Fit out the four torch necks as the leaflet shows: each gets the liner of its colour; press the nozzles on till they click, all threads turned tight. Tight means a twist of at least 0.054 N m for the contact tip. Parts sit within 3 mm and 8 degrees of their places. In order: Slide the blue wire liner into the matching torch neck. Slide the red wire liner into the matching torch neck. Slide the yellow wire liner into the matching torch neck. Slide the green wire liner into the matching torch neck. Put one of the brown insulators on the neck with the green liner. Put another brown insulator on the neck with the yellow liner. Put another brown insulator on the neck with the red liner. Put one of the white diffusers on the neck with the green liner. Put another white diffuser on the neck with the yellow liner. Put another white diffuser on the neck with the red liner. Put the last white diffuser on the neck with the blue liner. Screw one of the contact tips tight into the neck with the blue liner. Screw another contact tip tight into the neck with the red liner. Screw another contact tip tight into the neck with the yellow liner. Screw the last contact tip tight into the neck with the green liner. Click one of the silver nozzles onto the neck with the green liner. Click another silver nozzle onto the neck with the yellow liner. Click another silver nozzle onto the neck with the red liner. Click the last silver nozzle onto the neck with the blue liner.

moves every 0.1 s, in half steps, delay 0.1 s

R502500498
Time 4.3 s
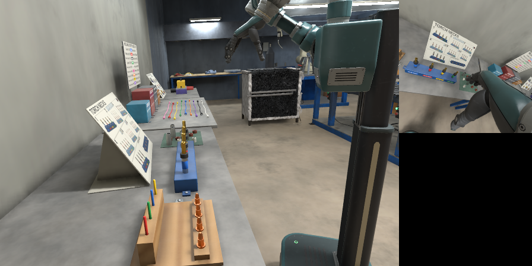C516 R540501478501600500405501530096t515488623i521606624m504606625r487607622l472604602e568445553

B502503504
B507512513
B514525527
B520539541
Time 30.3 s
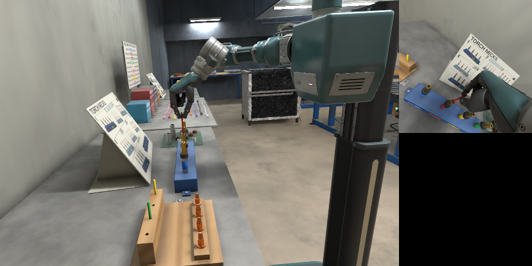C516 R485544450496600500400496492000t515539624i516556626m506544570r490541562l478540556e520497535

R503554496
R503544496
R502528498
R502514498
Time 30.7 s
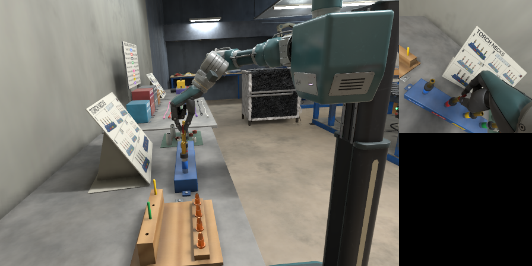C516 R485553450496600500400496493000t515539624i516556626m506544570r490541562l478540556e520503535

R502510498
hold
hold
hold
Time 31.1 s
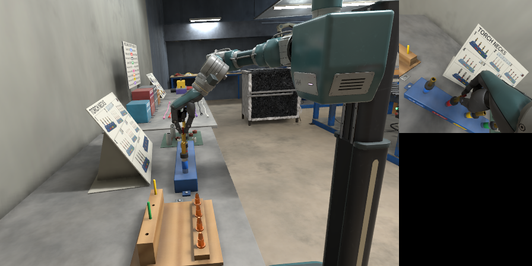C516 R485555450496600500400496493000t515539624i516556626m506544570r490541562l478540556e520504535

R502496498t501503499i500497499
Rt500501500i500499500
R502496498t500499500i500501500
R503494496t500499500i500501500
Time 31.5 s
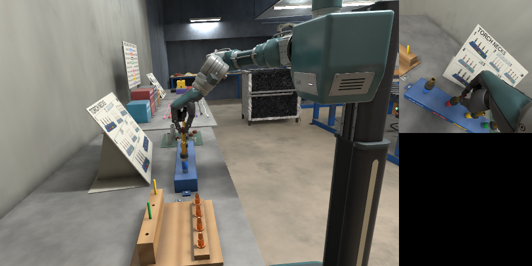C516 R485555450496600500400496493000t515539624i516557626m506544570r490541562l478540556e520504535

R501488492t500498500i500502500
R498482484t500497500i500503500
R491480458t500495500i499505500m500500501r500500501l500500501
R485484429t500495500i499504500m500500502r500500502l500500502
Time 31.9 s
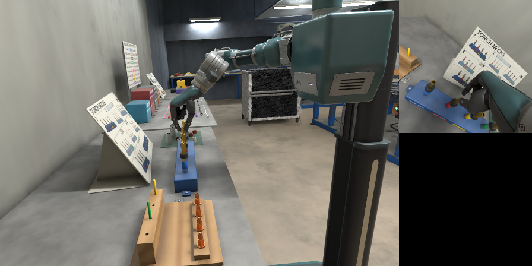C516 R484553448495600500400495493001t515536624i516559626m506544570r490541562l478540556e519503534

R479490400500500498500m500499503l500499502
R475496388500500498500m500500502r500500502l501499502
R474504381500500498500m500500502
R476514382500500498500r499499502l500500501
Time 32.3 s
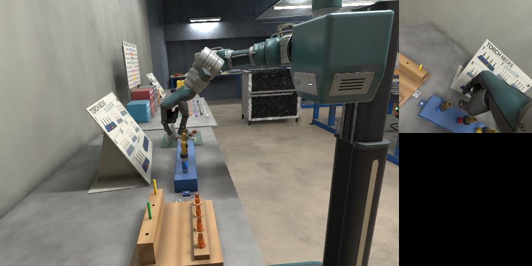C516 R479551429497600500400497493006t515532624i515562626m506544573r491541564l479539558e508503517

R475524384498500498500l500500501
R475530386498500498500
R474536392
R477540400
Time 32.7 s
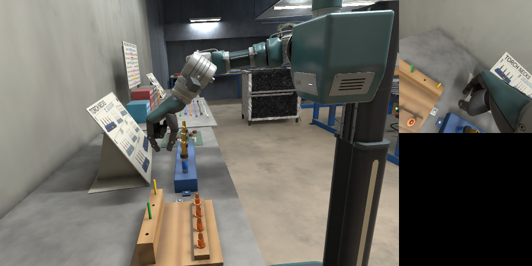C516 R474556406499600500400499493006t515532624i515563626m506544574r490540566l479539559e501505494

R482542423
R489538448498500500500
R495528475
R499518492
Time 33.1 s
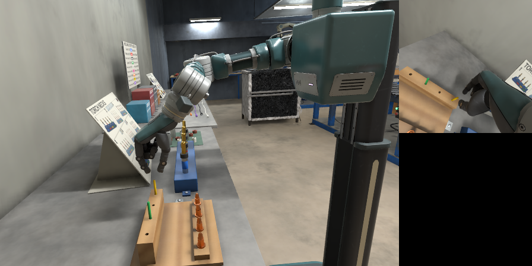C516 R470564392500600500400500493006t515532624i515563626m506544574r490540566l479539559e500509478

R500508500500500502500
R502504500
hold
hold
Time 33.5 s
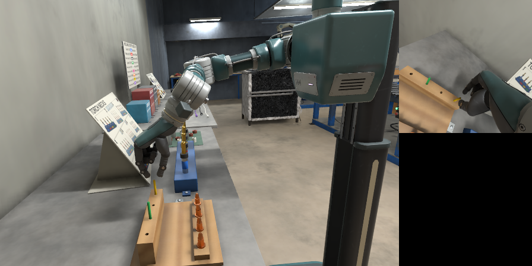C516 R470566392500600500400500493006t515532624i515563626m506544574r490540566l479539559e500510477

hold
hold
hold
R502498500
hold
hold
R502500500
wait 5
R502510498
R502520498
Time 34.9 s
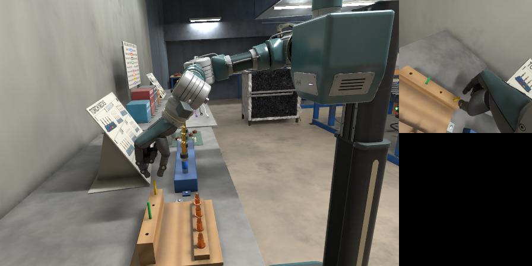C516 R470566392500600500400500493006t515532624i515563626m506544574r490540566l479539559e500510477

R502526498
R502526498
R502524498
R502518498
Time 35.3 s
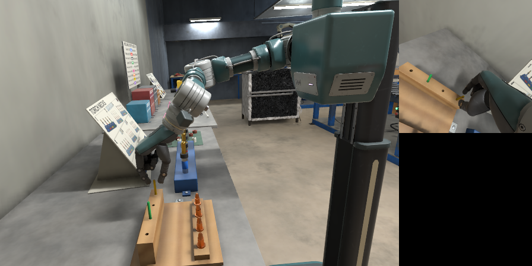C516 R470571392500600500400500493006t515532624i515563626m506544574r490540566l479539559e501512477

hold
R502502500
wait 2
Rt500505500i501494500
hold
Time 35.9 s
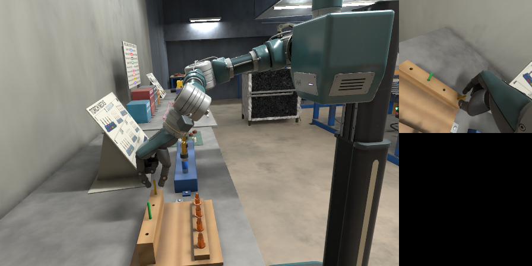C516 R470573392500600500400500493006t515532624i515563626m506544574r490540566l479539559e501514477

Rt500505500i501493500
Rt500505500i501494500
Rt500504500i501494499
Rt500502499i500496498
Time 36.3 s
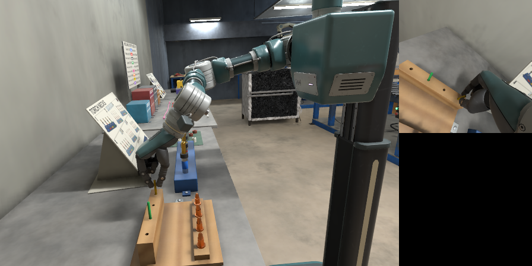C516 R470573392500600500400500493000t515537625i516556626m506544574r490540566l479539559e501514477

Rt500504498i500495498m500500499r500500498l500500499
Rm500500497r500500497l500501498
R502492498
R502478498t501503499m500500497r500501498l501501498
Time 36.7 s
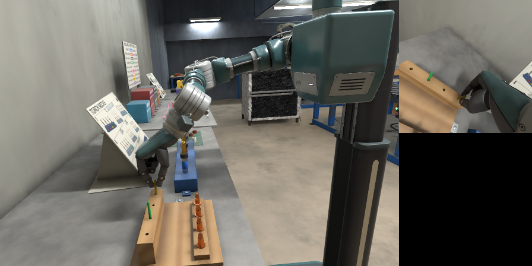C516 R470573392500600500400500493000t515537624i516555626m506544573r490540564l478539558e501514477

R502458498
R502436498
R503428504
R504436515
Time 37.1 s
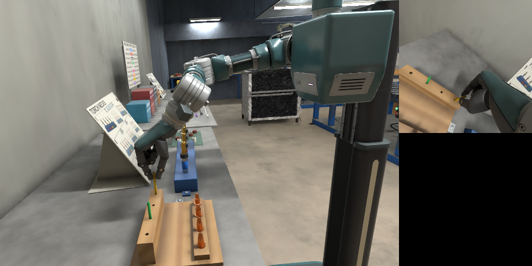C516 R470565392500600500400500493000t515537624i516554626m506544570r490541562l479540556e500510477

R507448535
R512454562
R516454589e506482590
R518454605500500502500e514482607
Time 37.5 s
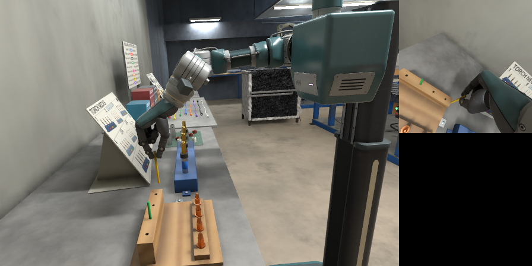C516 R471554398499600500400499493000t515537624i516554626m506544570r490541562l479540556e499503484

R519456612e523484614
R521456612500500502500
R521458612
R520460610500500502500
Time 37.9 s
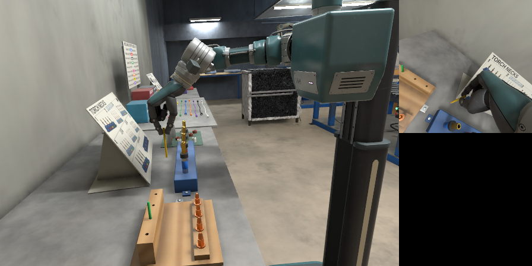C516 R474545421498600499400498493000t515537624i516554626m506544570r490541562l479540556e504500506

R519460612
R519460612500500502500
R519458612
R521460612500500502500
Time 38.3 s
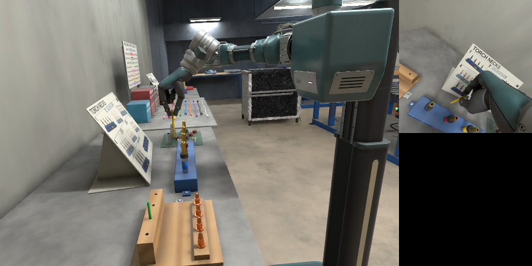C516 R478537443496600498400496493000t515537624i516554626m506544570r490541562l479540556e515496528

R520464608
R517470599
R514482577
R511498552500500500500
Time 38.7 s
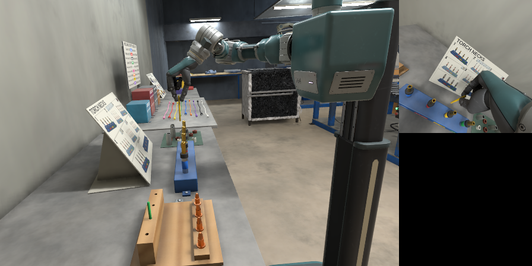C516 R481530465495600498400495493000t515537624i516554626m506544570r490541562l479540556e533493547

R506506527
R503508510
R502506500
hold
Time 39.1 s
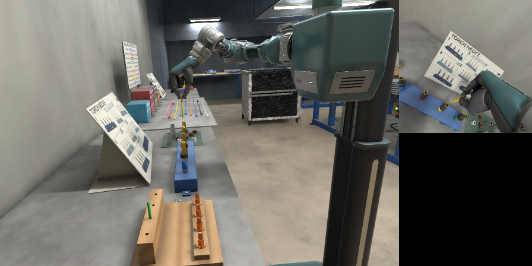C516 R483530473495600497400495492000t515537624i516554626m506544570r490541562l479540556e541494552

hold
hold
hold
Rt499504499r500500499l500500499
hold
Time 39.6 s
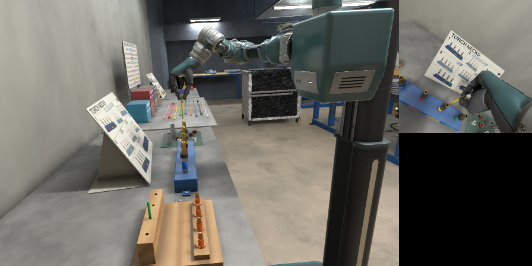C516 R483531473495600498400495493000t515537624i516554626m506544570r490541562l479540556e541494552

hold
R500506498502500500500
R500514498504500499500
R500524498
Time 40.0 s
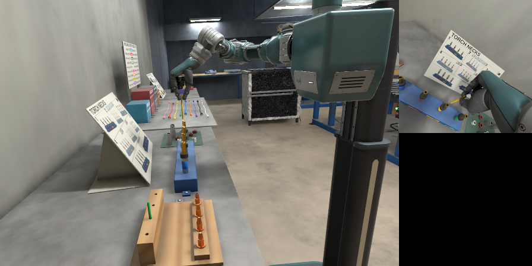C516 R483531473495600498400495493000t514537624i516554626m506544570r490541562l478540556e541494552

R501528496502500498500
R501526496
R503520496
R502516498
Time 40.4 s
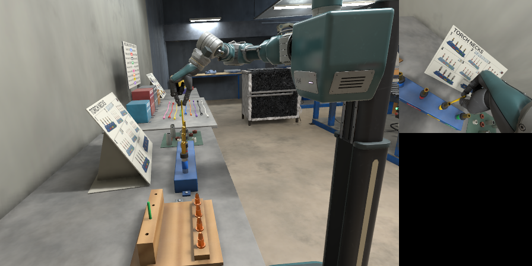C516 R482537473496600500400496493000t514537624i516554626m506544570r490541562l478540556e540496552

R502514498
R502516498
R502522498
R502534498
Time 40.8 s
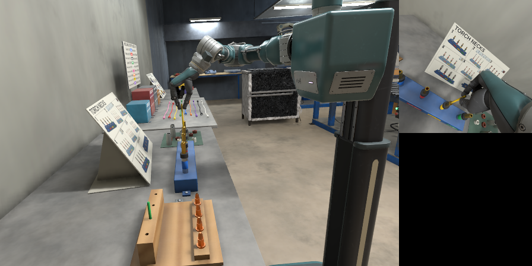C516 R482540473496600500400496493000t514537624i516554626m506544570r490541562l478540556e540497552

R502544498
R502552498t501504499i500497499
R502552498500500500500
R502542498
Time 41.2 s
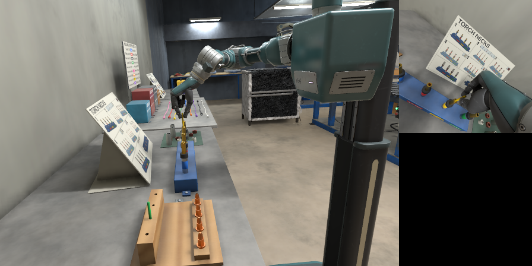C516 R482549473497600500400497493000t515537624i516554626m506544570r490541562l478540556e541500552

R502528498
R502516498
R502512498
hold
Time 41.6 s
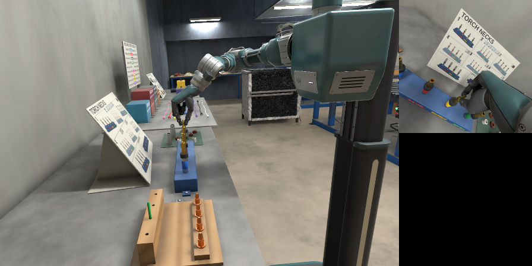C516 R482555473497600500400497492000t515537624i516554626m506544570r490541562l478540556e541503552

hold
hold
Rt501503499
R502496498t500501500i500499500
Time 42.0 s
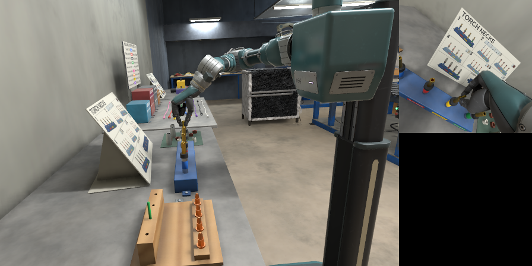C516 R482555473497600500400497493000t515537624i516554626m506544570r490541562l478540556e541503552

Rt500499500i500501500
R503494496t500499500i500501500
R501488492t500498500i500502500
R501484480t500497500i500503500
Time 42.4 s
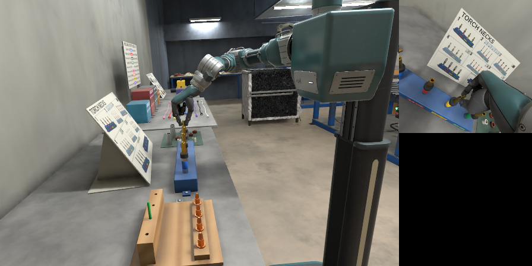C516 R482555473497600500400497493000t515536624i516556626m506544570r490541562l478540556e541503552

R498482453t500495500i499507500m500500501r500500501l500500501
R496484427500500498500t500497500m500500502r500500502l500500502e432500452
R491488400m500500502e409500427
R489492384i500501500m500500502r500500502l500500502
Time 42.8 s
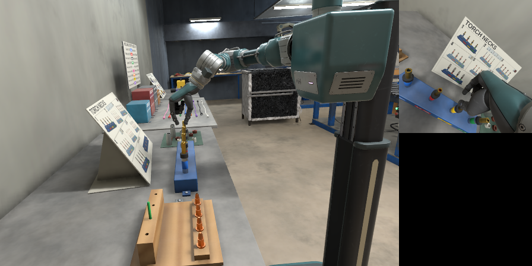C516 R481552463497600499400497493006t515532624i515562626m506544571r490541563l478540557e533503546

R491496376m500500502r500500502
R493500376r500500502
R492502378500500500500m500500501l501499501
R492504378500500498500
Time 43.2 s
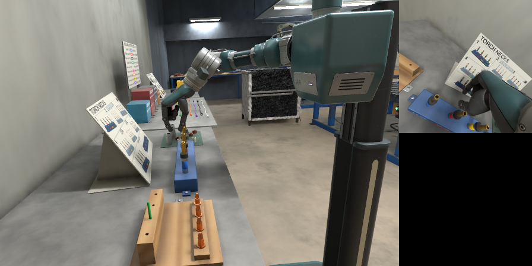C516 R479551439498600500400498493007t515531624i516562626m506544573r490541565l478540559e514504526

R490508378
R490510378m500500501
R490512378500500500500
R490514380
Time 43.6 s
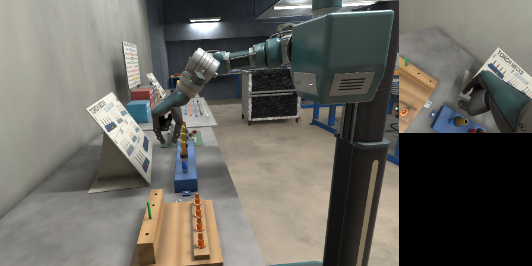C516 R477553414499600500400499493007t515531624i516562626m506544574r490541566l479539559e503506502

R490518380500500500500
R492522380
R492524380500500500500e505518386
R492526382
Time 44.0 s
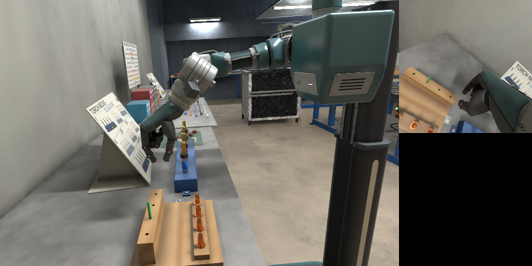C516 R474557390500600501400500493007t515531624i516562626m506544574r490541566l479539559e500507478

R491528390
R492528406
R494528437
R497526465
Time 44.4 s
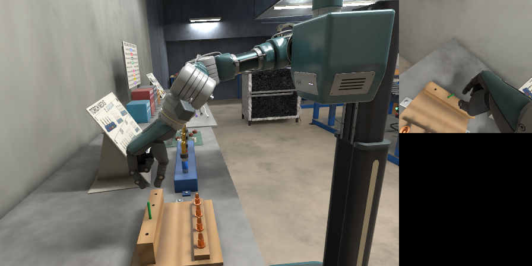C516 R473563369500600501400501493007t515531624i516562626m506544574r490541566l479539559e503510456

R498520488
R501510496
hold
R502500502
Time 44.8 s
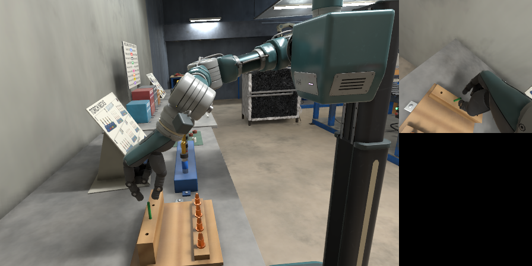C516 R472566366500600501400500493007t515531624i516562626m506544574r490541566l479539559e505511451

hold
hold
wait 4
R504508501
R504518503498500500500
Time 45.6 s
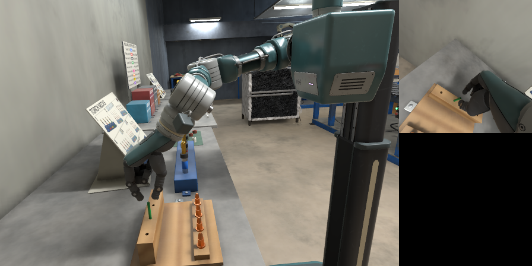C516 R472566367500600500400500493007t515531624i516562626m506544574r490541566l479539559e505512452

R504526503
R502526502
R502522500
R502516500
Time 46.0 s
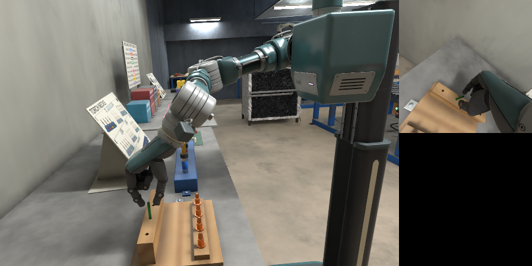C516 R472571367500600500400500493007t515531624i516562626m506544574r490541566l479539559e505514452

hold
hold
hold
Rt500503500i500495500
Rt500505500i501493500
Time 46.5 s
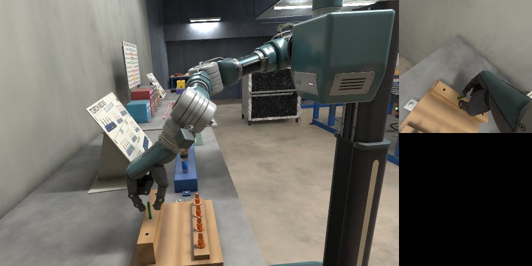C516 R472573367500600500400500493007t515531624i516562626m506544574r490541566l479539559e506515452

Rt500505500i501493500
Rt500505500i501493499
Rt500505500i501494499
Rt500502499i500497499
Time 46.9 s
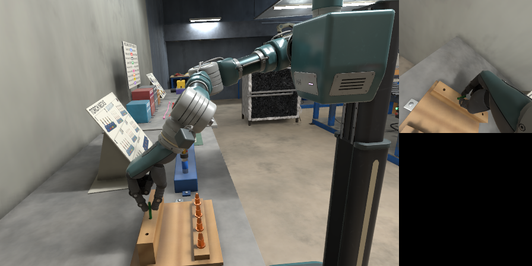C516 R472573367500600500400500493000t515537625i516555626m506544574r490541566l479539559e506515452

Rt500504498i500494498m500500498r500500499l500500499
Rm500500497r500500498l500500498
R502498500i501495498m500500497r500500497l500500498
R502486500m500500497l500500498
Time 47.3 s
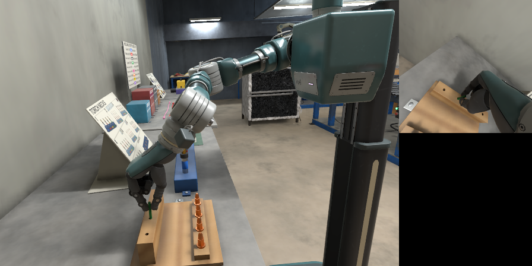C516 R472573367500600500400500493000t515537624i516554626m506544573r490540565l479539558e506515452

R502470500
R502444500e494478499
R502430502e493474505
R503432510
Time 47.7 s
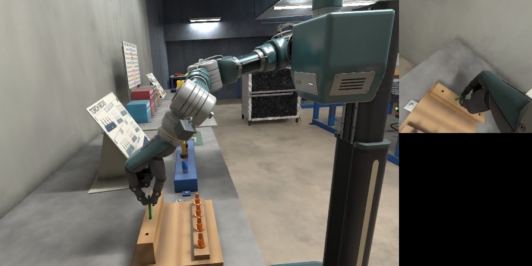C516 R472567367500600500400500493000t515537624i516554626m507544570r490540563l478539556e505512452

R505446523
R505458551
R507464580m500500499r500501499l501501499
R508468604
